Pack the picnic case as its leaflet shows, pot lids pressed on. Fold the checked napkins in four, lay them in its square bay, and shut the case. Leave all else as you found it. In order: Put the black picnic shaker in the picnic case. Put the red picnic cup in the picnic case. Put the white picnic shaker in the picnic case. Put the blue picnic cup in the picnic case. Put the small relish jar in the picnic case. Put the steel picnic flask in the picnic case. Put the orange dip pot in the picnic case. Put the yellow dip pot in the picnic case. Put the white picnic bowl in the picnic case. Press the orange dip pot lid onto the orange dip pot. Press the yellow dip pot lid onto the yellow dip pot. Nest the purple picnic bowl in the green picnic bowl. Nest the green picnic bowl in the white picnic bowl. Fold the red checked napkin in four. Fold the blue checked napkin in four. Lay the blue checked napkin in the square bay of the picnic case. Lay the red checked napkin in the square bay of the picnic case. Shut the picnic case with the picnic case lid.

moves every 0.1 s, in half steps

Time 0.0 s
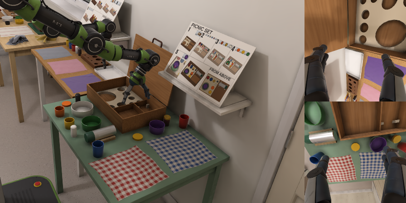C530 R501702607500600500585500553126t500425646i512574647m488574647e446616574 L459694712540588525426548453126t500575645i512426647m488426647e376631660

R495496496 L497498498
E497510
E490535
L498498499 E480566
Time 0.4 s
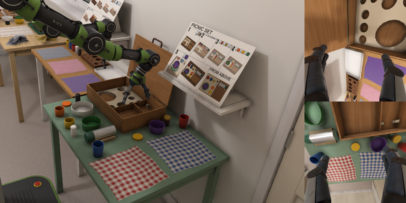C530 R501702607500600500585500553126t500425646i512574647m488574647e446616574 L459694712540588525426548453126t500575645i512426647m488426647e376631660

E474589
E472593
E478575
hold
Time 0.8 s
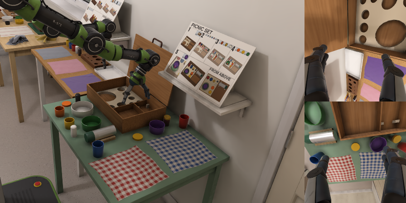C530 R501702607500600500585500553126t500425646i512574647m488574647e446616574 L459694712540588525426548453126t500575645i512426647m488426647e376631660

hold
hold
hold
hold
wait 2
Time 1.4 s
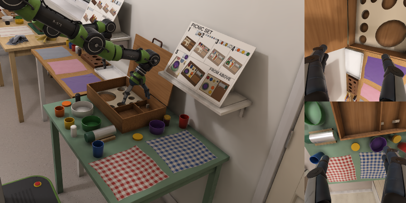C530 R501702607500600500585500553126t500425646i512574647m488574647e446616574 L459694712540588525426548453126t500575645i512426647m488426647e376631660

R496496500504496497500t500506500i500494500m500494500 L497496496501506498500t500493500i500507500m500507500
R498496504505492496500t500512500i500488500m500488500 L497496494502512496500t500488500i500512500m500512500
R500496509508486493500t500511500i500489500m500489500 L497494489506520494500t500489500i500511500m500511500
R501496514509482491500t500511499i500490499m500490499 L494492486506526492500t500489500i500511500m500511500
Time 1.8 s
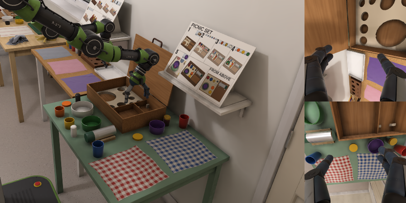C530 R502702609503600503581496558108t500437646i512561647m488561647e445618573 L459693711545586523423550461108t500563646i512438647m488438647e374632659

R502496517510478490500t500508500i500494500m500494500 L493490483506532492500t500489500i500511500m500511500
R504494518511474488500t500506501i500495501m500495501 L491488479506536492500t500489500i500511500m500511500
R504492518511472488500t500502500i500497500m500497500 L489488478509538491500t500489500i500511500m500511500
R501490519511472488500t500505500i500496500m500496500 L485488476511540492500t500489500i500511500m500511500
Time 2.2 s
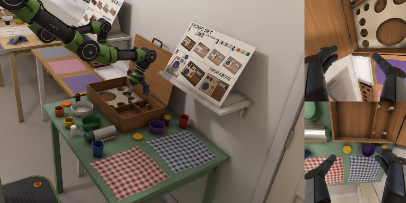C530 R503701612508599510572487568095t500444646i512556647m488556647e440623572 L458691708552583517420555478084t500551646i512450647m488450647e369637656

R498488517511472488500t500515500i500489500m500489500 L484486475511540492500t500500499i500500499m500500499
R497486514511472488500t500501500i500499500m500499500 L482484474510540494500t500493500i500505500m500505500
R495486513509470487500 L478484473512538495500t500497500i500503500m500503500
R495484513509470487500 L477484472511538497500t500495500i500505500m500505500
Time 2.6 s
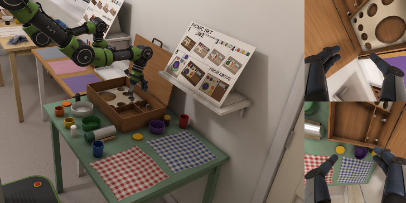C530 R503699616513597519555477580088t500447646i512552647m488552647e435629570 L455688703560580507420559505070t500544646i512457647m488457647e363642652

R492482511507470488500t500497499 L472484471513538498500t500494500i500505500m500505500
R491482509507472488500 L469484472513538498500t500485498i500512499m500512499
R489480508507470488500 L466486470513538498500t500497500i500503500m500503500
R487478507505470487500 L463484471513538500500t500505500i500498500m500498500
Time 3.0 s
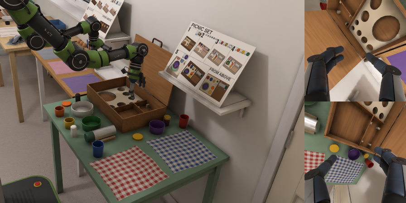C530 R502696618516595526537469588090t500446645i512553647m488553647e429634568 L449686698562579499425559529054t500535645i512464646m488464646e357646648

R485476503505470487500 L461484470513540500500
R483476502502470488500 L459482471515540501500t500504500
R482474499502470488500 L457482470515538501500
R480474499502470488500 L454482471514538503500i500499500m500499500
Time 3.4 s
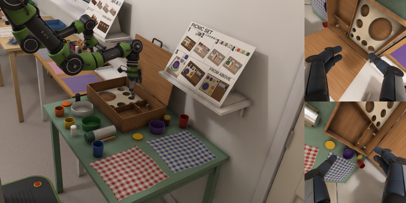C530 R499692619518594530519466592090t500446645i512553647m488553647e424639566 L443683693560580492433555549064t500541645i512460646m488460646e350650644

R479470498500472487500 L452482472516538504500
R476470494500472487500 L449482473515536506500
R475468491499470486500 L447482472517536507500
R474468489499470486500 L444480472517536507500
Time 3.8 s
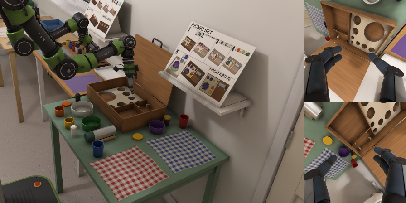C530 R496686618520592534499465594090t500446645i512553647m488553647e417643562 L434680689555583486445548569064t500541645i512460646m488460646e343652640

R474466486496470486500 L443480474517536507500
R470466484496472486500 L441478475518536509500
R469462481496472486500 L438478476518536509500
R468462479494472486500 L437478478517536511500
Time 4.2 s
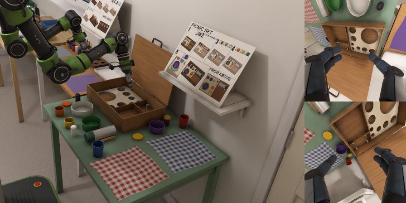C530 R490679616522591536477469592090t500446645i512553647m488553647e411647558 L422676684546587484463535586064t500541645i512460646m488460646e336654635

R466460475492472485500 L434476478518534512500
R465460472492472485500 L434474478518534512500
R464456469492472485500 L432474479520534513500
R464456465490472485500 L431472481519532515500
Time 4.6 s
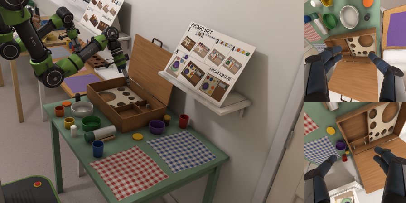C530 R484672611524590535458477588091t500446645i512553647m488553647e404650554 L409672680536592486481522596064t500541645i512460646m488460646e329655630

R462454461488474484500 L427470484521532516500
R461454459488474484500 L426470485521532516500
R458450455488476484500 L424468484520532518500
R458450452486476484500 L425466487520530518500
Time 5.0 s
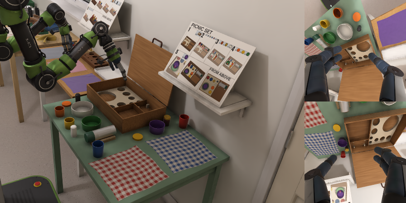C530 R477663603528591532442489581091t500446645i512553647m488553647e397653548 L396666678524597493499508600064t500541645i512460646m488460646e321656626

R463454455487480486500 L433468489518526517500
R469462461489484487500 L443472492515520515500
R476470469491488491500 L456478493512516511500
R483480477494492494500 L469484495509510509500
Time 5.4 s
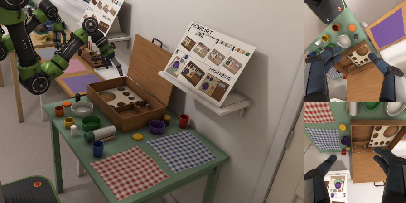C530 R472657597531590529435498576091t500446645i512553647m488553647e392654544 L386662677516599499511499599064t500541645i512460646m488460646e315655622

R489488487 L481490497504506505500
R494494494498498499500
hold
hold
hold
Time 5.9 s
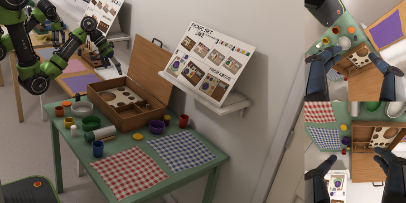C530 R470655596531591528433500574091t500446645i512553647m488553647e391655543 L384661677514599500513498599064t500541645i512460646m488460646e314655621

R499500497
L497498496
hold
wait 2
B501499500
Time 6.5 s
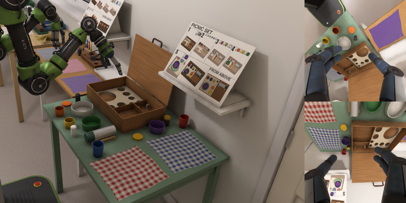C530 R471656595531591528433500574091t500446645i512553647m488553647e391655543 L384661677514599500513498599064t500541645i512460646m488460646e314655621

B508495500
B520488500
B532481501
B541475501
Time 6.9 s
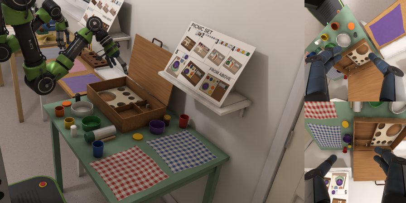C530 R480655596532590528433500574091t500446645i512553647m488553647e400655543 L394660677515599500513498599064t500541645i512460646m488460646e323655621

B545472500
B544473500
B536478500
B524486500
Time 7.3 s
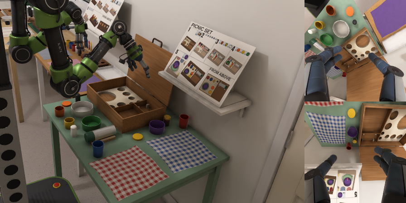C530 R504657596531591528433499574091t500446645i512553647m488553647e422655543 L417661678513599500513498599064t500541645i512460646m488460646e345655622

B510494500
hold
hold
hold
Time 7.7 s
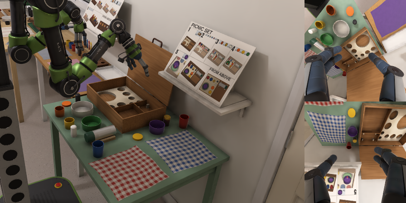C530 R502655596532590529433500574091t500446645i512553647m488553647e424655543 L416660677515599500513498599064t500541645i512460646m488460646e347655621

hold
hold
hold
hold
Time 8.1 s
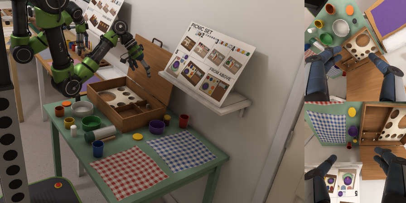C530 R505656596531591528433500574091t500446645i512553647m488553647e425655544 L419661678514599500513498599064t500541645i512460646m488460646e348655622

hold
hold
hold
hold
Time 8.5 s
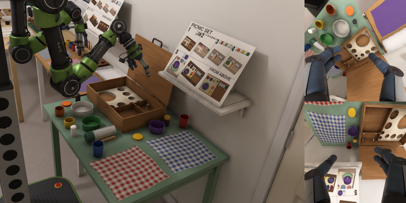C530 R504655596531591528433500574091t500446645i512553647m488553647e425655543 L417661678514599500513498599064t500541645i512460646m488460646e348655622

hold
R501504498 L501504498
R497512496e500514500 L497512496e500514500
R495526497e500528500 L495526497e500528500
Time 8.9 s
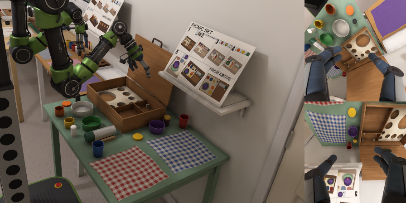C530 R505657596531591528433500574091t500446645i512553647m488553647e425655543 L418662678514599500513498599064t500541645i512460646m488460646e348656622

R496538498e502542501 L496538498e502542501
R498548499e500546500 L498548499e500546500
R500560500e496550495 L500560500e495548497
R498558499e497550496 L498558499e495548497
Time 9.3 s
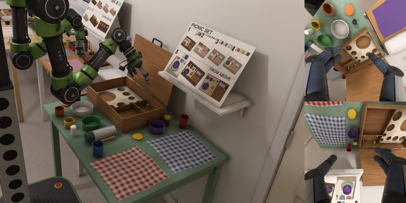C530 R504667596531591528433500574091t500446645i512553647m488553647e424663543 L418672678514599500513498599064t500541645i512460646m488460646e347664621

R498550499e498550499 L498552499e498550499
R497546496e502550501 L496546498e502550501
R497546496e502550501 L496546498e502550501
R498548499e500550500 L499548497e502550501
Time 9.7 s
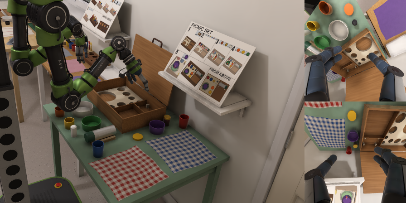C530 R504676596531591528433500574091t500446645i512553647m488553647e424672543 L418681678514599500513498599064t500541645i512460646m488460646e347673621

R498550499e500550500 L499550497e500550500
R498552499e500550500 L498552499e500550500
R498548499e502550501 L498548499e502550501
R498546499e502550501 L498546499e502550501
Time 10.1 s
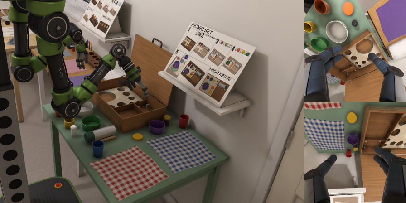C530 R504684596531591528433500574091t500446645i512553647m488553647e424681543 L418689678514599500513498599064t500541645i512460646m488460646e347682621

R498546499e502548501 L498546499e502550501
R499546497e502548501 L498548499e502550501
R499548497e500550500 L498548499e500550500
R498548499e500550500 L499548497e502550501
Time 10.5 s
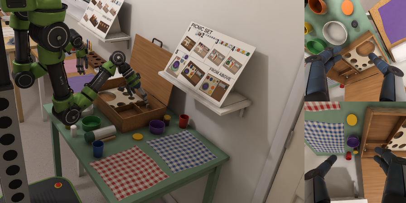C530 R504694596531591528433500574091t500446645i512553647m488553647e424690543 L418699678514599500513498599064t500541645i512460646m488460646e347691621

R498548499e500550500 L499548497e502550501
R498548499e502550501 L498548499e502550501
R498546499e504550502 L498546499e504550502
R498538499e506550506 L498538499e507552504
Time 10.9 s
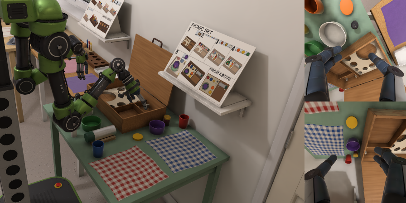C530 R504703596531591528433500574091t500446645i512553647m488553647e424700543 L418708678514599500513498599064t500541645i512460646m488460646e347700621

R498526499e506538506 L498526499e509540505
R498514499e504522505 L498514499e505524503
hold
hold
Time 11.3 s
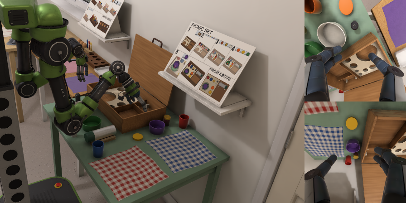C530 R504705596531591528433500574091t500446645i512553647m488553647e425705544 L418711678514599500513498599064t500541645i512460646m488460646e348705622

hold
R499504497 L499504497
R499514497e500514500 L498514499e502514501
R498532499e500532500 L498532499e502532501
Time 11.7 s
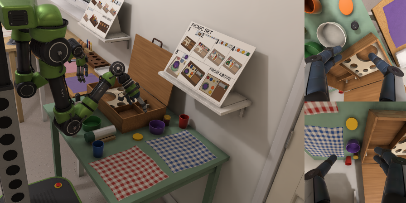C530 R504706596531591528433500574091t500446645i512553647m488553647e425705543 L418711677514599500513498599064t500541645i512460646m488460646e348706622

R498546499e500546500 L498546499e502546501
R498548499e502550501 L500548500e502550501
R498538499e502542501 L500538500e504542502
R498520499 Le504526502
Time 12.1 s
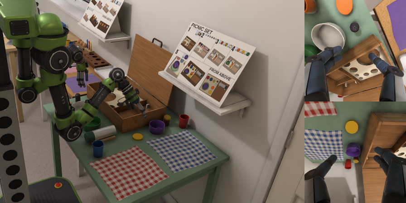C530 R504715596531591528433500574091t500446645i512553647m488553647e425713543 L418720678514599500513498599064t500541645i512460646m488460646e348714622

hold
hold
hold
hold
R512506504501502498500t500505500i500497499m500497499 L495504497t500499500i500501500m500501500
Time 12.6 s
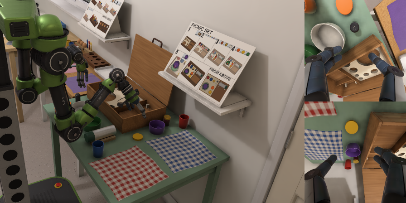C530 R504716596531591528433500574090t500446645i512553647m488553647e425715543 L418720678514599500513498599064t500541645i512460646m488460646e348715622

R527510510502504496500 L492506498500502500500t500492500i500506500m500506500
R545518517504506493500i500496500m500496500 L488510498500504500500t500497500i500503500m500503500
R559524525503508490500t500504500 L485514499498506499500t500494500i500505500m500505500
R572528532504510488500t500507500i500495500m500495500 L480518499499506497500t500485497i500512498m500512498
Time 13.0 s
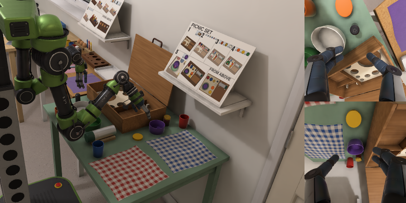C530 R513719600536589528436502577080t500452645i512549647m488549647e427714546 L416723677514599499516498599053t500535645i512465646m488465646e346715620

R580530536505510487500t500500501i500499500m500499500 L478518499499508497500t500496500i500503500m500503500
R585534537508512486500t500498500 L478520499499508497500t500504501i500498501m500498501
R587534537508512486500 L478520499498508499500i500495501m500495501
R588534538506512485500 L478520499498508499500
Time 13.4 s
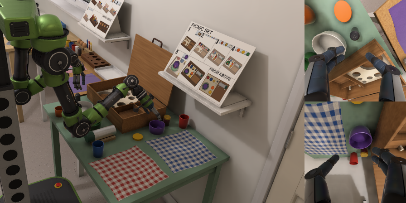C530 R529725607545584529442504581079t500451645i512548647m488548647e434712551 L412726678515599498521499598051t500535646i512466647m488466647e341714615

R587532540505510487500 L478520499498508499500t500502500
R586530542504508488500 L477520501501508498500
R585528544505506491500 L478520499501508498500
R585526548504506493500 L476520498498508499500
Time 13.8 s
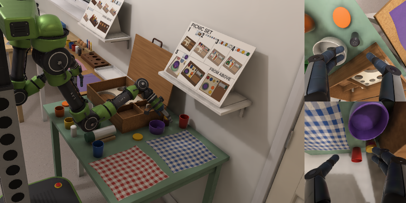C530 R544730613551581528446505584080t500451645i512548647m488548647e443708558 L409730678516599497525499597053t500536646i512465647m488465647e338712610

R583524549503504495500 L478520499498506499500
R573518546 L479518500498506499500
R561514539 L482516499501506498500
R546508529 L487510500
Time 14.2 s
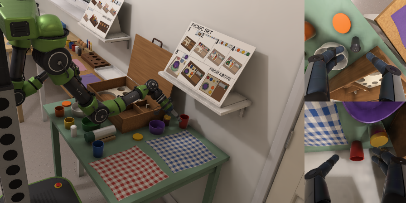C530 R559735622553580528447506585080t500451645i512548647m488548647e453701566 L405734678516599495529500596053t500536646i512465647m488465647e336711606

R533506520 L489508499500504500500
L494502499500502500500
R505500503
R500498500
hold
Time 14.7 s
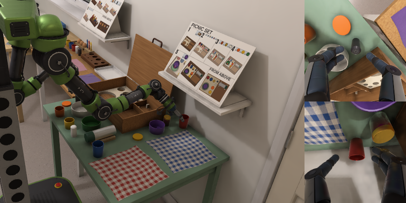C530 R562736624554580528447505585080t500451645i512548647m488548647e457698568 L404734678516599495530500595053t500536646i512465647m488465647e336711604

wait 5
R502500501 L498504499
R507502504 L501508498
R513506509 L501514498
R518510512 L503518499
